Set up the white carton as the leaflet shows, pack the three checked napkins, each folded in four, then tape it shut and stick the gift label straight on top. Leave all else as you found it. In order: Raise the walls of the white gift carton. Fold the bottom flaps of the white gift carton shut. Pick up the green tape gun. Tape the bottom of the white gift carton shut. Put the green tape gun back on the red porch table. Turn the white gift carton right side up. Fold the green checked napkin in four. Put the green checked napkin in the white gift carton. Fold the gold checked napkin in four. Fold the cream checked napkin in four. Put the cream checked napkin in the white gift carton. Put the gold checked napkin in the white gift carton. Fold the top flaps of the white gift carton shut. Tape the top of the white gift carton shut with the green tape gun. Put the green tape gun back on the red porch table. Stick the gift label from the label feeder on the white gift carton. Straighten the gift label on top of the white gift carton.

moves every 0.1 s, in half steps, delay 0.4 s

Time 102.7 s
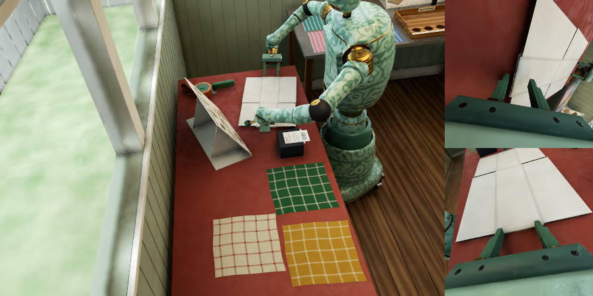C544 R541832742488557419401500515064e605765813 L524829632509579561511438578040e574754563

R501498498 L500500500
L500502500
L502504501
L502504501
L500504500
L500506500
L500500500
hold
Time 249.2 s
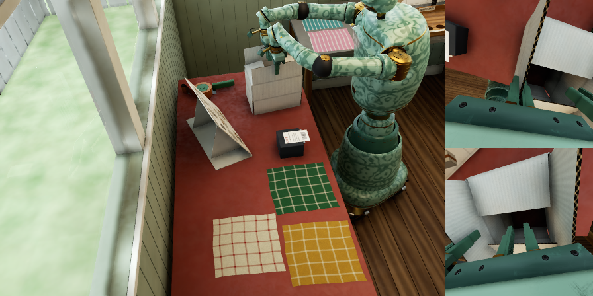C544 R536773694504598481482519597020e582739752 L540774664498600503481497598003e583730605

R545508504503500497500
R527516499
R517520499502498499500
R515518500
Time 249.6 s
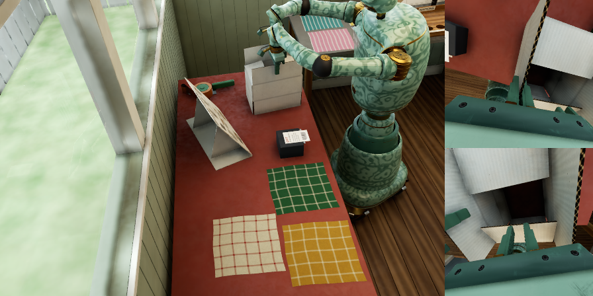C544 R550772696507598483482518597020e586738761 L540774664498600503481497598003e583730605

R511510499
hold
R502500499
hold
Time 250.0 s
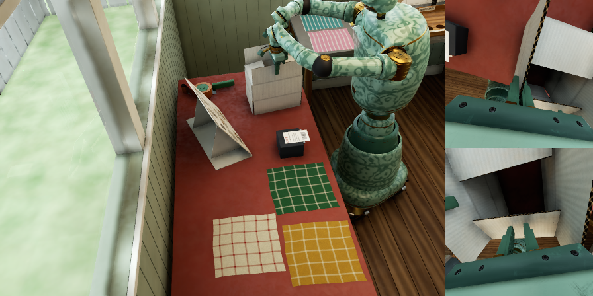C544 R555776696508598485482517597020e587739765 L540774664498600503481497598003e583730605

hold
R500504500502500501500
R501508498
R501510498502500501500
R501510498
R501510498502500501500
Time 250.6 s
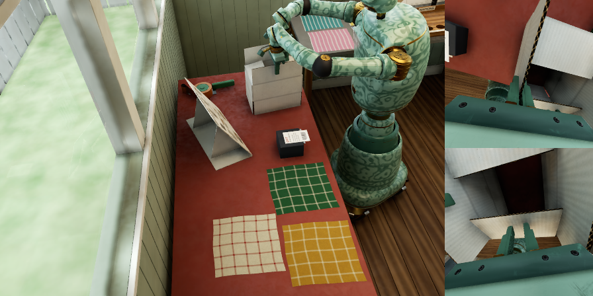C544 R556777696508598484482517597020e588739765 L540774664498600503481497598003e583730605

R501512498
R501512498502500499500
R502510501
R500510500
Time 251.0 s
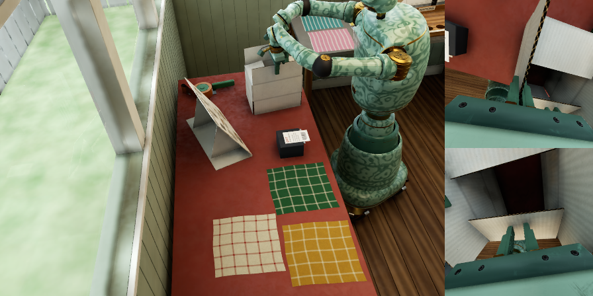C544 R556779696508599486482515597020e587740765 L540774664498600503481497598003e583730605

R501512498
R501512498
R501510498
R501512498e501516498
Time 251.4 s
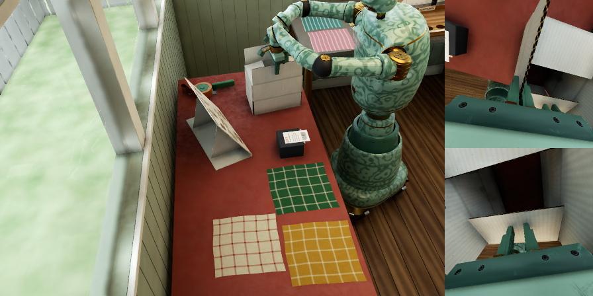C544 R556781695508599488482514597020e587741764 L540774664498600503481497598003e583730605

R501512498
R501512498
R502512499
R502512499
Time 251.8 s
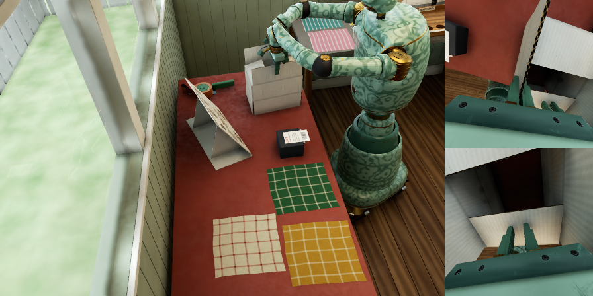C544 R556784695508599488482514597020e587743764 L540774664498600503482497598003e583730605

R502510499501500498500
R502510499
R504512499
R504512499
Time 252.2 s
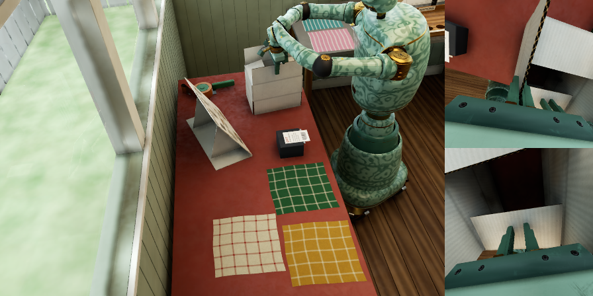C544 R556787695508599488482514597020e587745764 L540774664498600503482497598003e583730605

R504512499
R506510500
R506510500
R506510500
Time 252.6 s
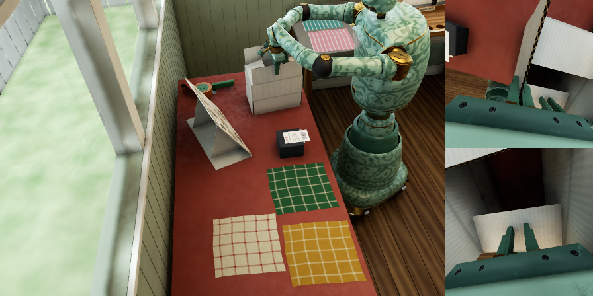C544 R556789695509599488482513597020e587747763 L540774664499600503482497598003e583730605

R506512500
R508512500
R510510503
R510508503
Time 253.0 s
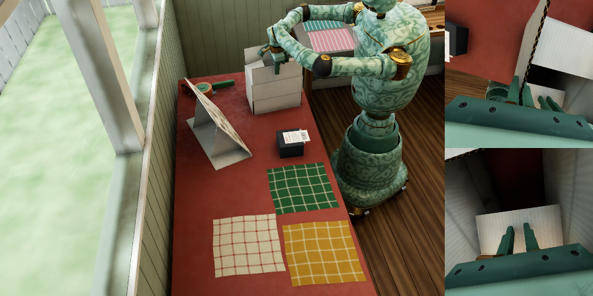C544 R557791695509599488482513597021e587748764 L540774664499600502482497598003e583730605

R510508501
R510510501501500498500
R512508501
R512508503
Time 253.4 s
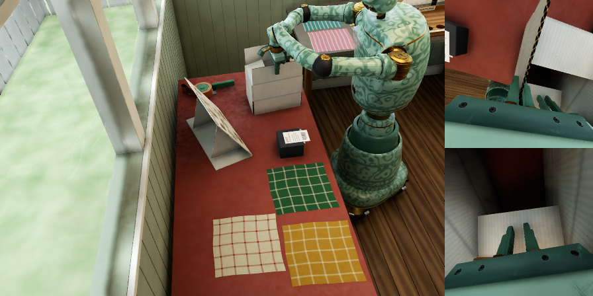C544 R559793695509599488482513597020e588749765 L540774664499600503482497598003e583730605

R510506503
R508504502
hold
hold
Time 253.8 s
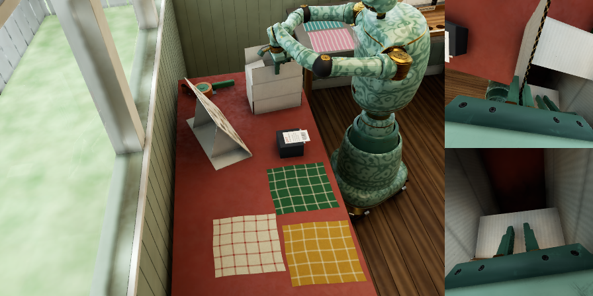C544 R560795695509599488482513597020e589750766 L540774664499600503482497598003e583730605

hold
R504502501
R508502500
R510504501
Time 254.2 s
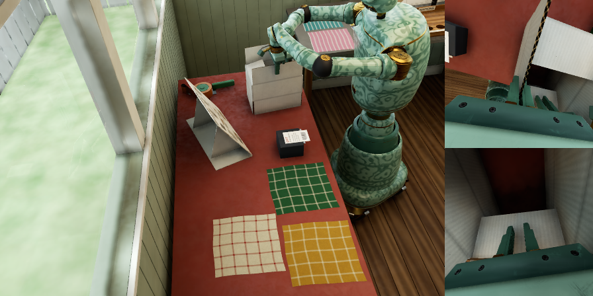C544 R561796696509599488482513597020e589751766 L540774664498600503482497598003e583730605

R512506503
R510504503
hold
hold
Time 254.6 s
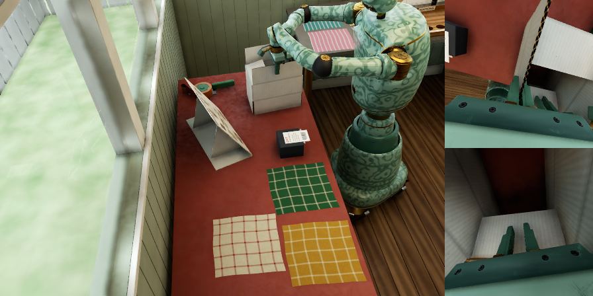C544 R562796696509599488481513597020e589751767 L540774664498600503482497598003e583730605

R500500500
R492492498
R482484497
R476482497498500499500
R476480495 L500498500500498500510
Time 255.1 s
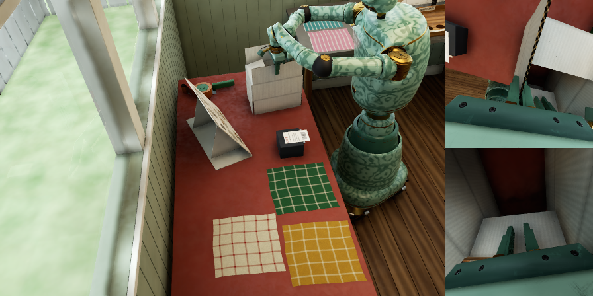C544 R563797696509599488482513597020e590751767 L540774664498600503482497598003e583730605

R482472497 L500498500500498500507
R488464499499502502500e495484495 L500500500500500500505
R491460502
R491460502499500504497 L502496501
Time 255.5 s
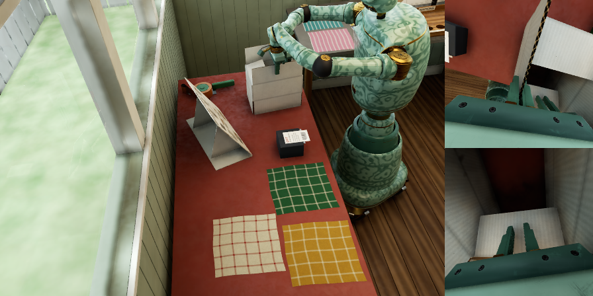C544 R560794696510599488482514597020e589750766 L540774664498600503482497598003e583730605

R487452501496500505500 L502482501
R483446501493500504496 L502466501
R481442503493502504500 L502460501
R480442505492502506497 L502460501
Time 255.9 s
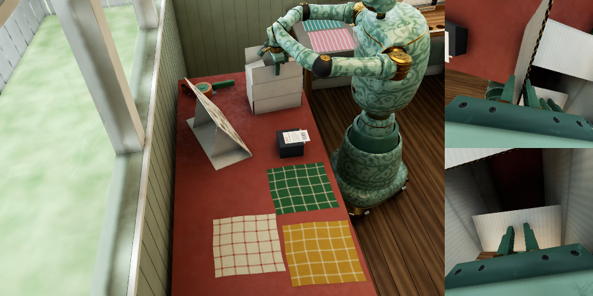C544 R557787695509599487482514597020e587746764 L540774664499600503482497598018e583730605

R481448509489500503500 L502466499505506505500
R483454516488500499500 L505474497507514512497
R482456518486500498500 L505476497506518514500
R482456518486500498496 L507476498506518514500
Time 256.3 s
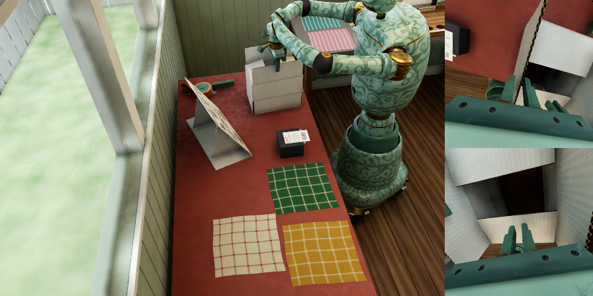C544 R553776696505598483482518597013e587740764 L540768664498600503482497598018e584726606

R484456518487500496500e503494505 L508476500508518515500
R484460518488500497500 L507478498508518515496
R483476522488500499500 L508486494508518515500
R486492529490500499500 L510496493510520515500
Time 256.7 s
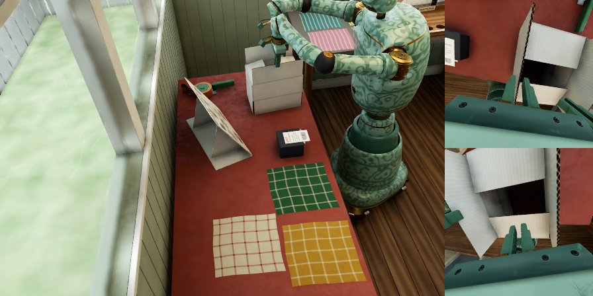C544 R548765699505596474482527595010e588736766 L541761664492599507491492599015e584724601

R487498532490500499500 L511500491510520517500
R485500531490500499495 L509502490510520517497
R485500531490500497500 L509500490510522517500
R486500529490500497500 L511500491508522517500
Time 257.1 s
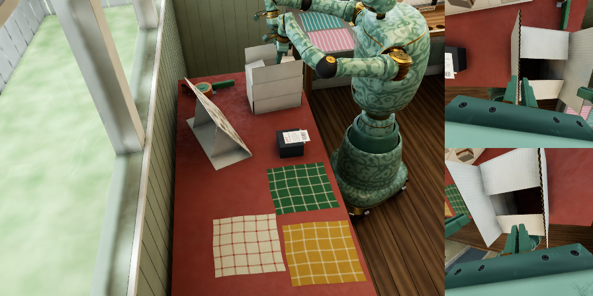C544 R544757703507593465483536592003e589734768 L542757663482597515506486599011e585726594

R487498532490500499500 L511500491508520517500e509540467
R487498532488500499500 L511500491510520517494
R487500532488500499500 L513500491510520517500
R488500528492500498500 L511500491508520515500
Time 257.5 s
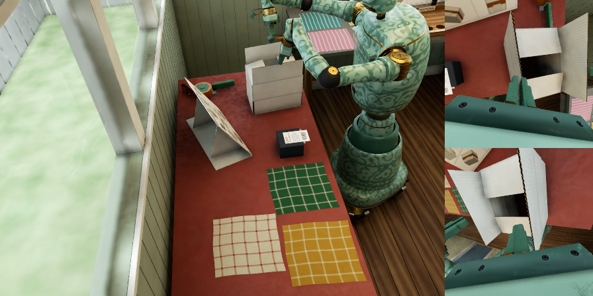C544 R541757710509590457483543589000e591737771 L544757661472592526525480595006e586732585

R493498517494500498500 L505498495506512510500
L502498499
hold
L502500501
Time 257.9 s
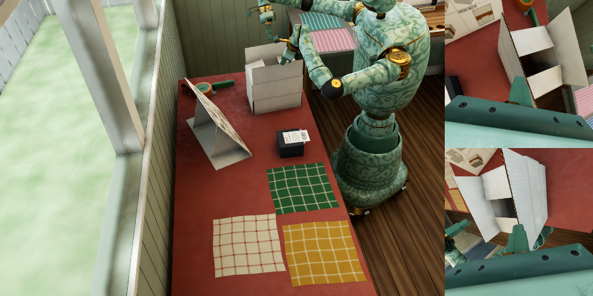C544 R538757718510586450484551584000e593738774 L546758659465586537542479588000e589741577

R500502500502502501500 L502502501
R501516498 L503514503502504501500
R504530495504502501500 L504528507503506503500
R504536493504502501500 L504534507503506505500
